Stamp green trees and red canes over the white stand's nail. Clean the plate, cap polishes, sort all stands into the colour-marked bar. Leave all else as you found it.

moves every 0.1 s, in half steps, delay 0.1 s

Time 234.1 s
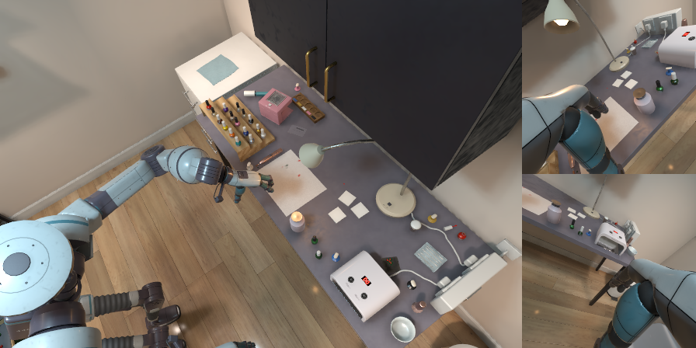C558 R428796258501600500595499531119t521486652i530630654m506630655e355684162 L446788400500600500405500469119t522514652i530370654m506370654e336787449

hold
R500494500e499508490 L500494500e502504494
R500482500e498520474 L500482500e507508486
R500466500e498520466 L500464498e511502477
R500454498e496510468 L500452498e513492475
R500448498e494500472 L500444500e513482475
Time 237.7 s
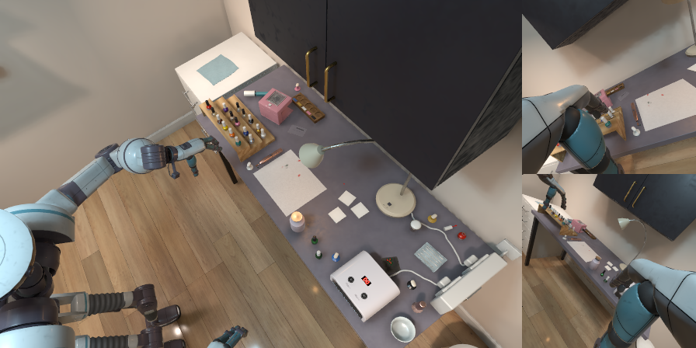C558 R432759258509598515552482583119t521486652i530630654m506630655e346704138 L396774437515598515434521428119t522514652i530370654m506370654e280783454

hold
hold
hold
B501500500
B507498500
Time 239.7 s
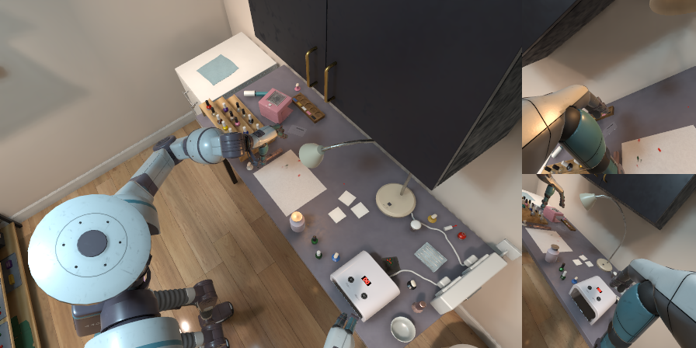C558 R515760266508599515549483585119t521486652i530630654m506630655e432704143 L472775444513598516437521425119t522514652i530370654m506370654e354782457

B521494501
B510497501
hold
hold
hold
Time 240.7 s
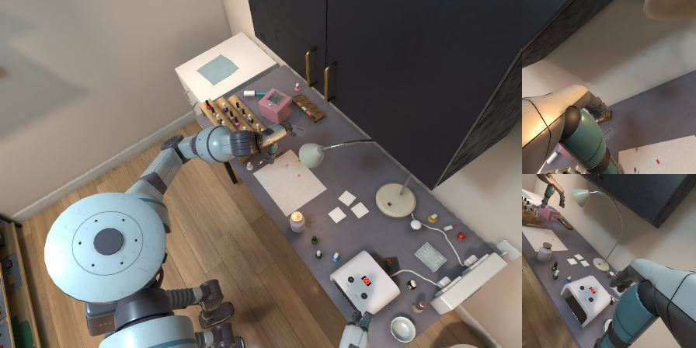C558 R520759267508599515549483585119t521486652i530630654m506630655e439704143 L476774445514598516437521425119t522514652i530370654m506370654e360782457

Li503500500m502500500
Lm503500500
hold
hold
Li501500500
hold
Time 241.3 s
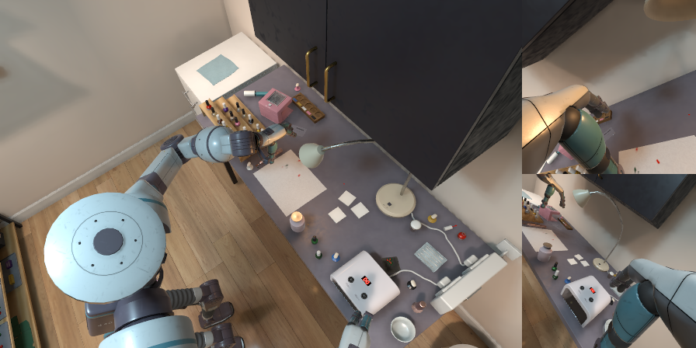C558 R520759267509599515549483585119t521486652i530630654m506630655e439704143 L476774445514598516437521425119t522514652i533371654m509370654e360782457

hold
Ri501500500
Ri502500500m501500500
Ri503500500m502500500
Rm503500500
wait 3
Ri501500500
R500504504t500502501i501495501m500498500 L504502496t500499500i500501500m500501500
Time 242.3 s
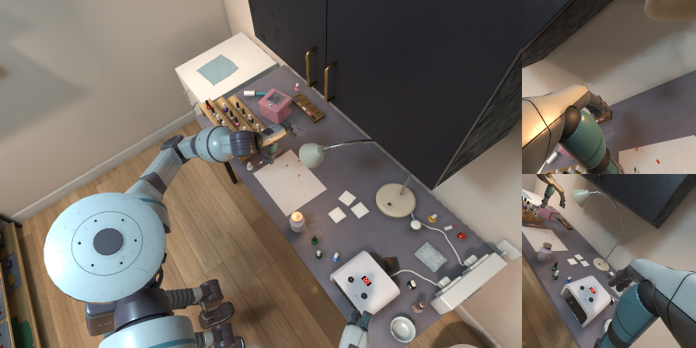C558 R520759267509599515549483585119t521486652i533629654m509630655e439704143 L476774445514598516437521425119t522514652i534371654m509370654e360782457

R499514512502504498500t500504501i500494501m500495500 L515512481502504494500
R499526522504508498500t500507501i500493500m500493500 L530522468501508490500t500498501i500504501m500502500
R500534528504510498500t500509501i500493500m500491500e520522507 L537530458501510490500t500497501i500503501m500504500
R502540532504510498500t500510501i500491500m500490500e523496511 L541532455503508490500
R504542534504512496500t500509500i500490500m500490500e525454520 L543534453503508488500t500495501i500503500m500502500
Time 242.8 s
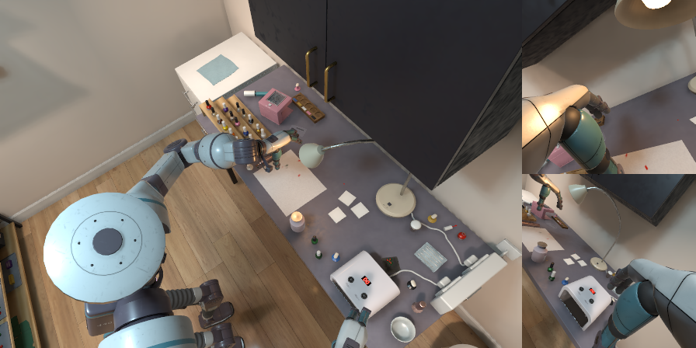C558 R520766272511598517554480581101t521497654i534617655m509619654e442705145 L484780436521596517435527429116t522510653i534374655m509374654e363789453

R500542538506512496500t500505499i500490500m500490500e532434532 L547532451503510488500i500503500m500504500
R497544542506512496500t500503498i500490500m500489500e538462530 L551532451503510490500t500495501i500501500m500503500
R498542536506510496500t500505499i500490500m500489500e535504518 L547526453504508494500t499500500m500501500
R500534528506510496500t500509500i500489500m500489500 L544520459504506496500t500498500i500503500m500502500
R501518514t500510500i500489500m500489500 L547518457504504498500t500497499i500504500m500505500
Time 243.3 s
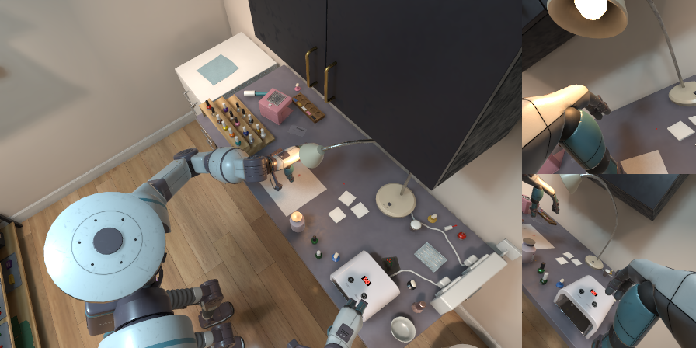C558 R521776282516597519562475575074t522507653i533601655m509602655e452698151 L496787424529594519432534435108t521506654i534378655m509377654e372797447

R500506506t500511500i500495500m500489500 L555524451504506500500i500504500
R500500502t500511500i500495500m500495500 L569524444504506502500t500497500i500504500m500505500e574522465
Rt500511500i500496500m500496500 L580524439504506504500t500496500i500504500m500505500e588518461
Rt500504500m500497500 L588524436504506506500t500494500i500504500m500505500e595516454
Rt500499500i500499500m500499500 L590522436504506506500i500504500m500505500e595512450
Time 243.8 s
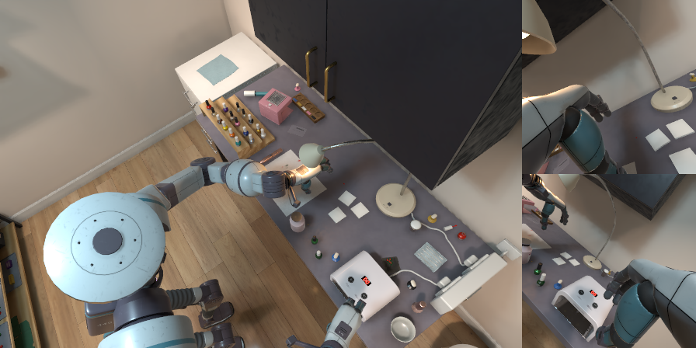C558 R521777283517597519562475574049t522522653i533591655m509591654e452700151 L515793409527594521428534440093t522499653i534385655m509385654e392802436

Rt499500500 L590520438502506508500t500495500i500504500m500505500e595504450
Rt500503500i500498500m500499500 L593520442503506510500t500496500i500504500m500505500
Rt501514498i500493499m500494498 L595518446501508512500t500495500i500504500m500505500
Rt500502500i500501500m501500500 L597518448499508512500t500495500i500504500m500504500
Rt500499500i500503500m500502500 L597518450497508510500t500495500i500504500m500504500e583480449
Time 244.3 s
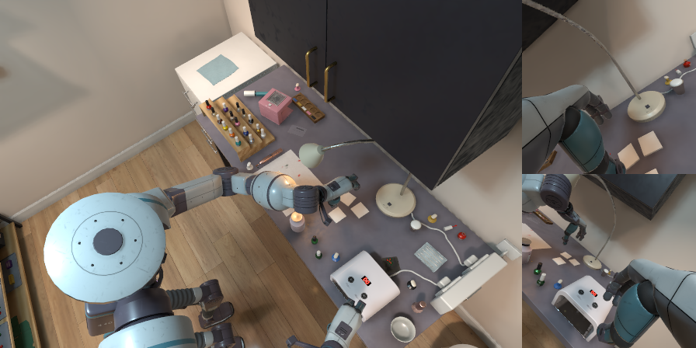C558 R521777283517597519562475574038t522529652i533587654m509588653e452700151 L537798395519596521422528444081t522492653i533390655m509392654e413802425

L597518452497510510500t500496500i500504500m500504500
Ri500501500 L599518456495512510500t500496500i500504500m500504500
L600520458493512510500t500496500i500504500m500504500
L602520460493512510500i500505500
L602520462491514509500t500494500i500503500m500503500e571460448
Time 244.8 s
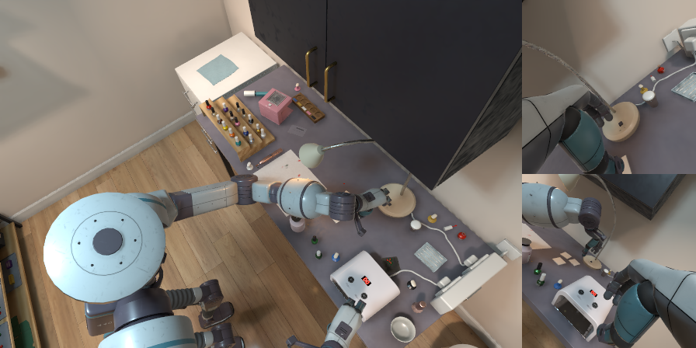C558 R521777283517597519562474574046t522525653i533591654m509591654e452700151 L565804381508598515414515452067t522486653i533398655m509398654e439794406

L602520466488514507500t499500500i501500500m500501500e567456448
L602520470488516507500t500499500i500501500m500501500e565452446
L602520470486516505500t500501500
L600522472486516505500
L585520477488514503500
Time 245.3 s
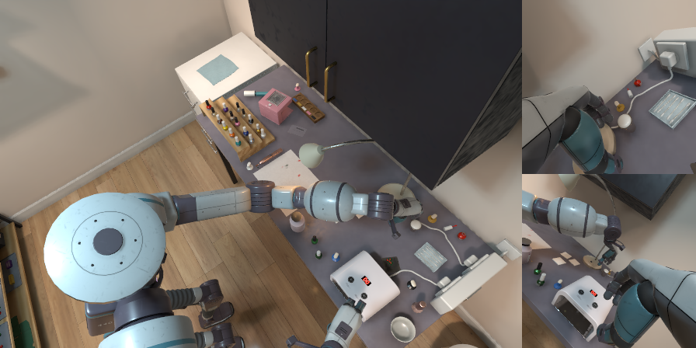C558 R521777283517597519562475574046t522525653i533591654m509591654e452700151 L591810372500600504407502463064t522484653i533399655m509400654e457779390

L565514482490512501500
L536508492
hold
L500502504
hold
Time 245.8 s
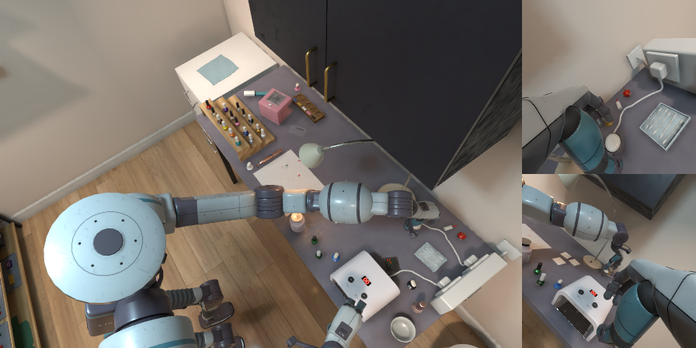C558 R521777282517597520562474574046t522525653i533591654m509591654e452700151 L600812369499600500405500468064t522484653i533400655m509400654e463772382

L500500502500500500500
hold
hold
hold
R498502500
hold
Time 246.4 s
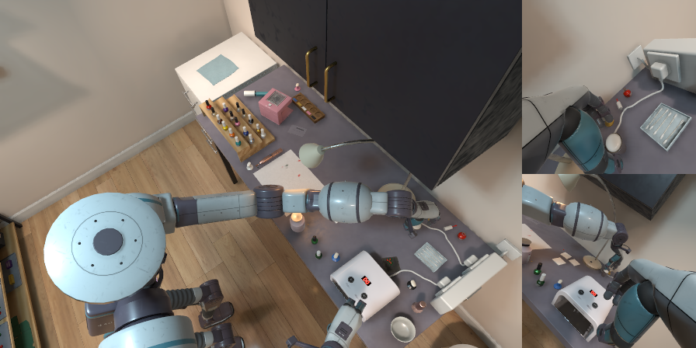C558 R521777283517597520562474574046t522525653i533591654m509591654e452700151 L600812369500600500405500468064t522484653i533400655m509400654e463772383

R500500500
hold
L502508502
L505526510t500496500i500502500m500502500
L507542514t500498500
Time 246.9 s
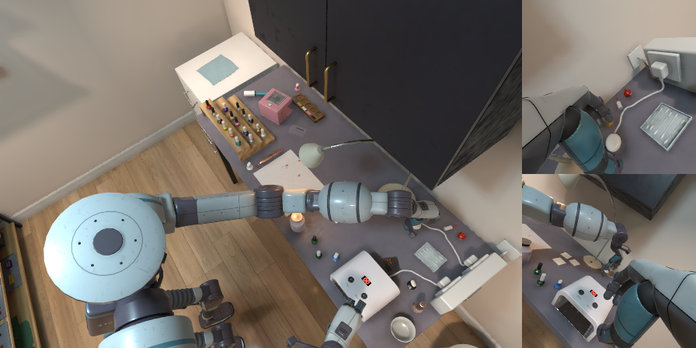C558 R520777282517597520562474574046t522525653i533591654m509591654e452700151 L600814370500600500405500468063t522483653i533400655m509400654e463772382

L507546514t500497500
L505540510t500501500
L502534506
L500526502t500501500
L500514500
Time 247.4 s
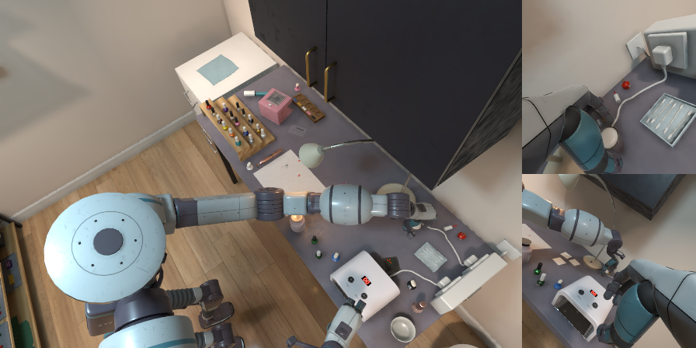C558 R521777283517597520562474574046t522525653i533591654m509591654e452700151 L601824372499600500405499468060t522482653i533401655m508402654e463774380

hold
L500500498
Lt500497500i500503500m501503500
Lt500495500i500505500m501505500
Li500505500m500505500
Lt500496500i500505500m500505500
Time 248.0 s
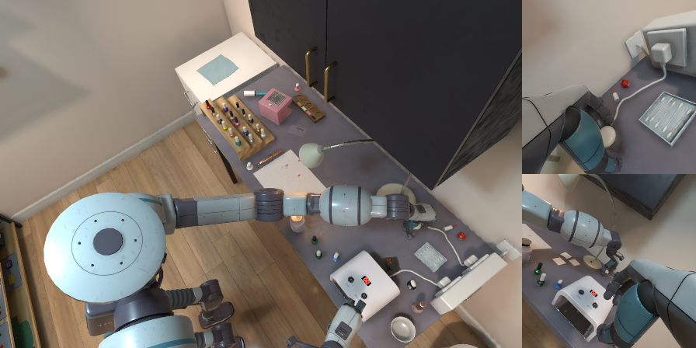C558 R521777283517597520562474574046t522525653i533591654m509591654e452700151 L601825372500600500405500468054t522479653i533405655m509405654e463774380

Lt500496500i500506500m500505500
Li500506500m500505500
Lt500496500i500506500m500505500
Lt500496500i500506500m500505500
Lt500496500i500506500m500505500
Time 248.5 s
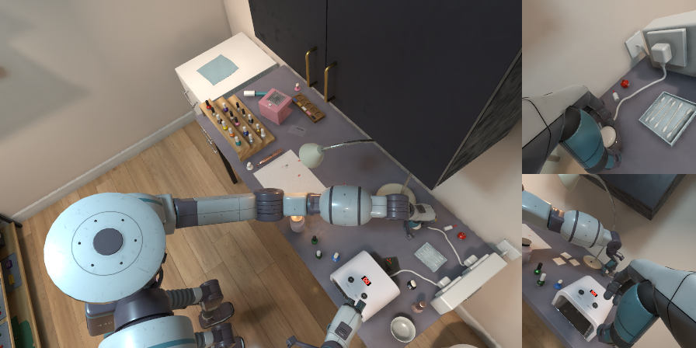C558 R521777283517597520562474574046t522525653i533591654m509591654e452700151 L601825372500600500405500468040t522474653i533414655m509413654e463774380

Lt499496500i500506500m500505500
Lt499500500i500501500m500501500
Lt500496499i500502499m500501499
Lt501492499i500503499m500502499
Lt501489498i499504499m500504499
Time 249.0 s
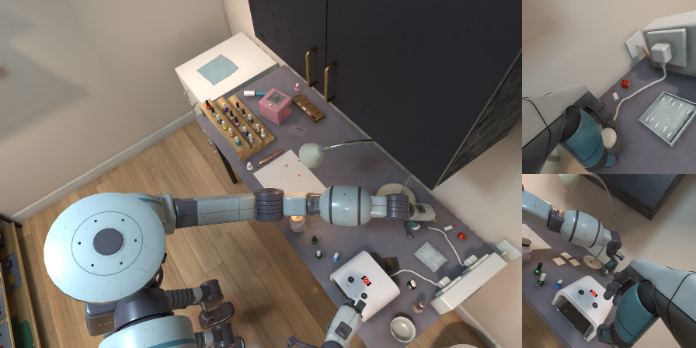C558 R521777283517597520562474574046t522525653i533591654m509591654e452700151 L601825372500600500405500468035t521472653i534418655m509416654e463774380

Lm500504499
Lt501490498i499506498m500506498
hold
hold
R498504502508500500500 L500476500i500505499
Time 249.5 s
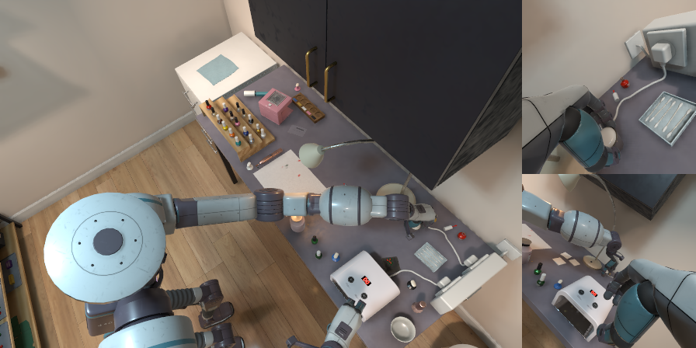C558 R521777283517597520562474574046t522525653i533591654m509591654e452700151 L601825372500600500405500468033t522471653i534418654m509417654e463774380

R496508506518500499500 L496452502498500500500
R495512510526500498500 L477440509492500496500e483508545
R491514513532500496500 L451448519482500495500
R487514515534500496500 L424474533472498496500
R485512513532500496500 L404498540464498494500
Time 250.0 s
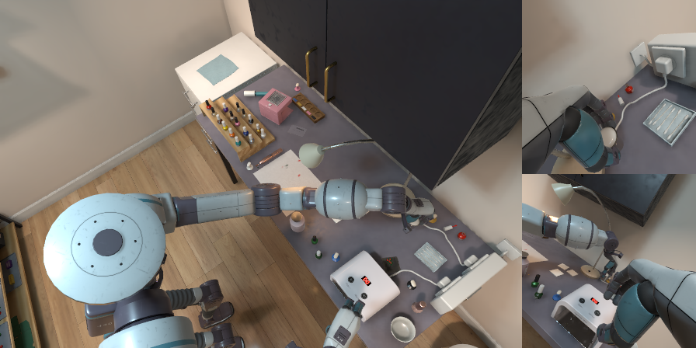C558 R519780286519590539561459567046t522525653i533591654m509591654e446720145 L595813374503600492405500468033t522471653i534418654m509417654e455781393

R487510509524500497500 L394510537460500494500
R486508507520500497500 L394510529458502497500
R482508507522500497500e473546492 L397508516460504498500
R476512507526500498500e459586488 L400508508462504500500
R469514512532498496500e441632494 L402506496462504502500
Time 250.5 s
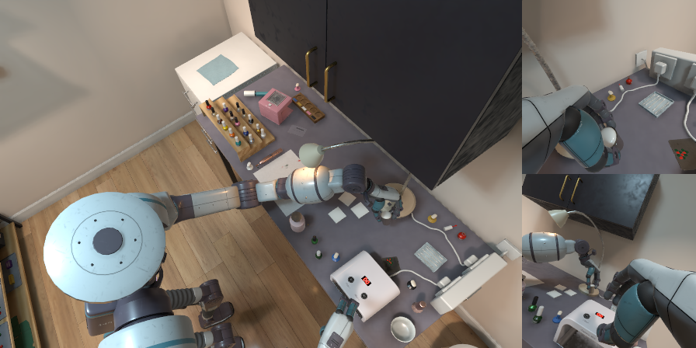C558 R515781289521579558560443556046t522525653i533591654m509591654e438736142 L568814380507591459405494470033t522471653i534418654m509417654e429803407

R463514514536498496500e424660503 L401504488462506504500
R459516517536498496500e413668515 L413504485466506506500
R457516521536498496500 L429502484472506506500
R455516525538498496500 L439500482474506508500
R456518527538498496500 L437500478474506508500
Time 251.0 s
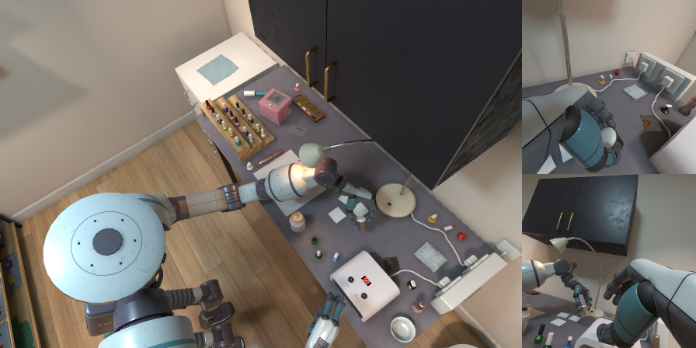C558 R505784295523556580556425536046t522525653i533591654m509591654e416778147 L546814376503576436404484476033t522471653i534418654m509417654e413814409

R456516529536498496500 L426494468473506510500
R458514533534498496500 L413490459469508512500
R466510530528500496500 L409486451465508514500
R474510526522500497500 L411484447465508516500
R474510528522498497500 L419480447467508518500
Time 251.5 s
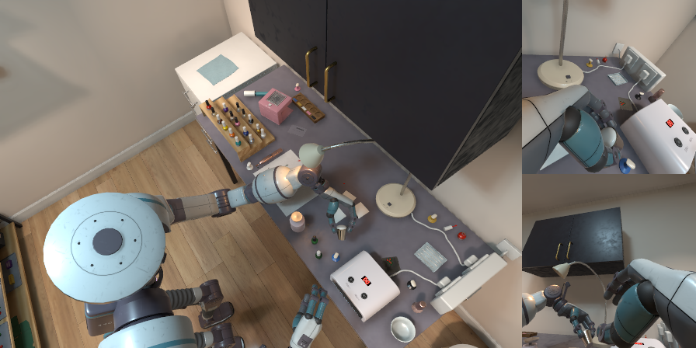C558 R495786303525529592552416513046t522525653i533591654m509591654e396806164 L524810365493557418405470487033t522471653i534418654m509417654e399823406

R468514536526498496500 L427476452469508518500
R463514548530498496500 L439478460475508516500
R462516558534500496500 L452480467481506513500
R467514558532500496500 L454474465479504513500
R475512548524500497500e461554587 L443466455475504518500
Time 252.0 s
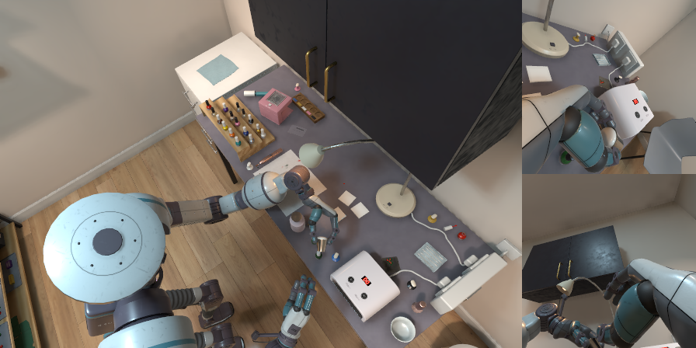C558 R486788315525503597548413491046t522525653i533591654m509591654e382825188 L507803354483536408410457500033t522471653i534418654m509417654e391828402

R484506527514498499500 L435456450471504522500
R493502508506498500500 L433448448469504524500
L443450457473504520500
R502500500 L456460467481504515500
L475476482487504511500
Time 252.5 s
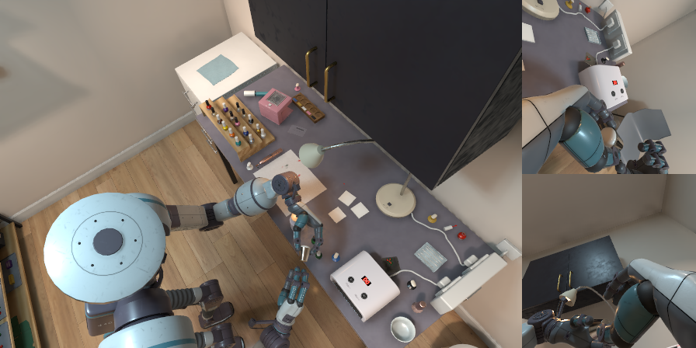C558 R483789320524494597547413483046t522525653i533591654m509591654e380829195 L491790341477510403419443513033t522471653i534418654m509417654e385833396

L490490493
hold
hold
R503492516
R504486534t500502500i500499500 Lt502490498i499505499
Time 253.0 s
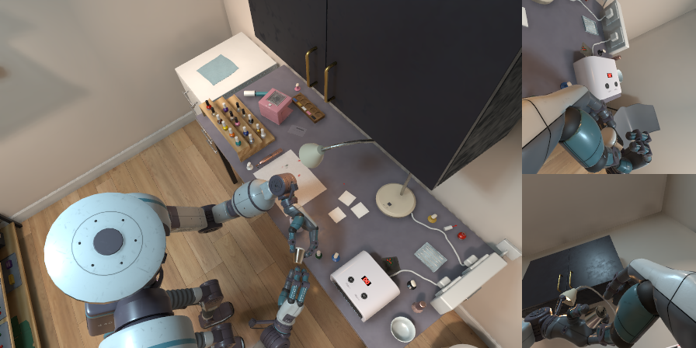C558 R484789321524495597547413483046t522525653i533591654m509591654e381830195 L489788340475505403421441517033t522471653i534418654m509417654e385833395

R507488544t500506500i500497500m500498500
R509494542t500502500i500498500
R505500524t500503500
R502500508t500498500
hold
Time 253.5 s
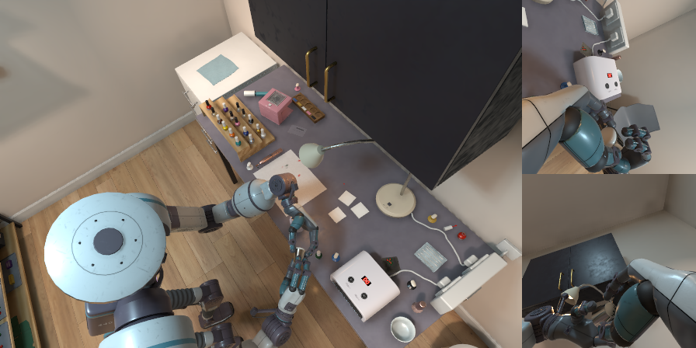C558 R485787330524494597547413483040t522528653i533589654m509589654e385833202 L489788340475505403421441517033t523471653i534418655m509417654e385833395

Rt499500500i500499500m500499500
Rt500504500i500496500m500496500
Ri500496500
Rt500504500i500496500m500496500
Rt500503500i500496500m500496500
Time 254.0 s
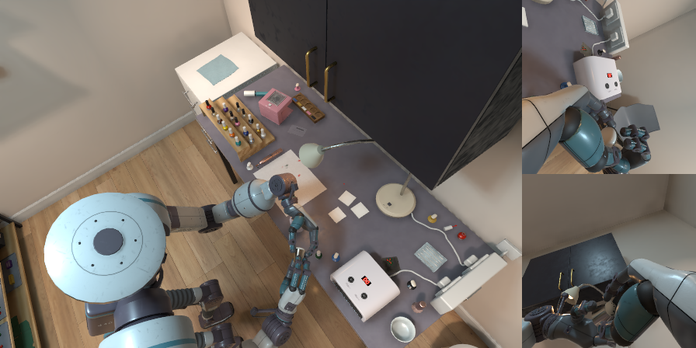C558 R485787329524494597547413483034t522531653i533585654m509586654e385833202 L489788340475505403421441517033t523471653i534418655m509417654e385833395

Rt500503500i500496500m500496500
Rt500503500i500496500m500496500
Rt500503500i500501500m500496500
Rt500503500i500501500m500496500
Rt499500500m500501500 Lt500490498
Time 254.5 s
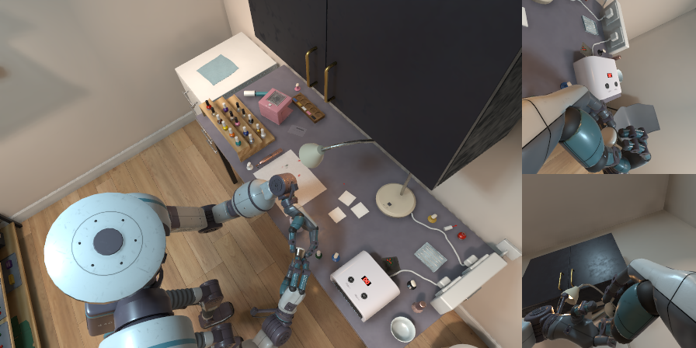C558 R485787329524494597547413483027t522535653i534582655m509581654e385833201 L489788340475505403421441517033t523471653i534418655m509417654e385833395

Rt500503499i500497499m500499499
Rt500507498i500495499m500496498
Rt501510498i499493499m500494498
Rt500506499i499496500m500496499
hold
hold
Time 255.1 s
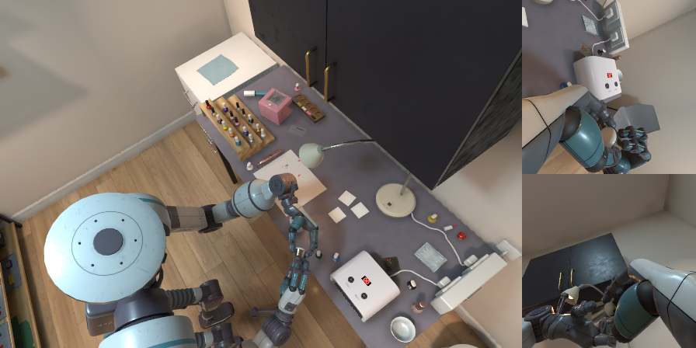C558 R485787329524494597547413483024t521536653i534581655m509580654e385833201 L489788340475505403421441517033t523471653i534418655m509417654e385833395

Ri500497499
Lt500492499i499504499m500504499
Lt500497500i500501500m500501500
Lt500501500i500499500m500499500
hold
Lt500501500i500499500m500499500
Rt501507498i499496499m500496499 Li500499500m500499500
Lt500503500i500497500m500497500
Lt500506500i500492500m500492500
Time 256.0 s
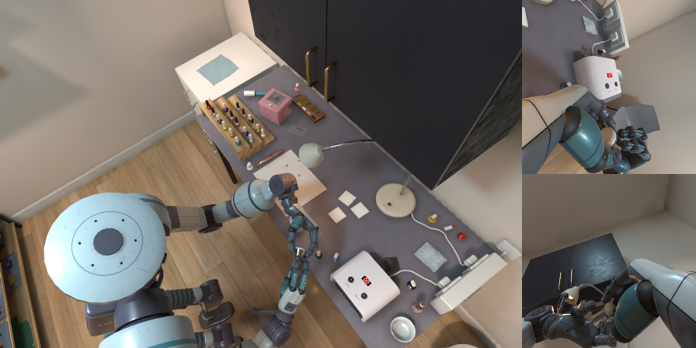C558 R485787329524494597547413483024t521536653i534581654m509580654e385833202 L489788340475505403421441517037t522473653i534416655m509414654e385833395

Li500491500
Lt499502500
hold
hold
L500500502
L505500514
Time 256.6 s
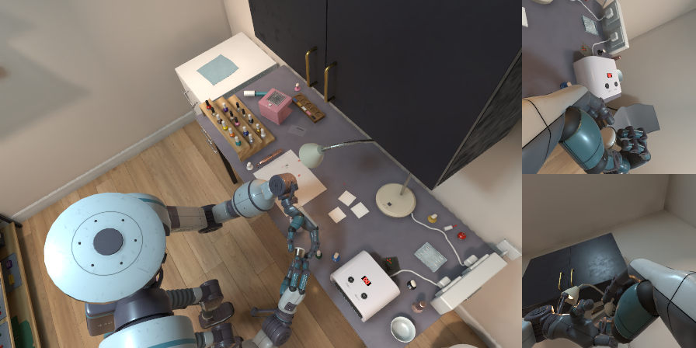C558 R485787329524494597547413483024t522536653i533581654m509580654e385833202 L489788340475505403421441517050t521478653i534407655m510407655e385833395

L508498530
L511498545
L511498551
L511498547
L508496536
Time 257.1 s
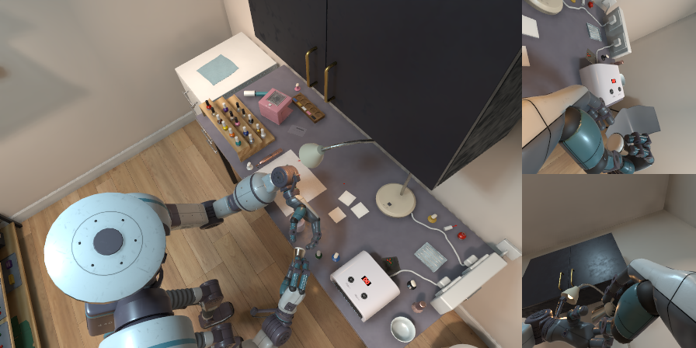C558 R485787329524495597547413483024t522536653i533581654m509580654e385833201 L492787351475505403421441517050t521478653i534407655m510407655e387831401

L505498520
hold
L500500500
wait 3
R512498497492502502500 L491500519506496504500t500501500i499499500m500499500
R526498496484502505500 L482500541514490505500
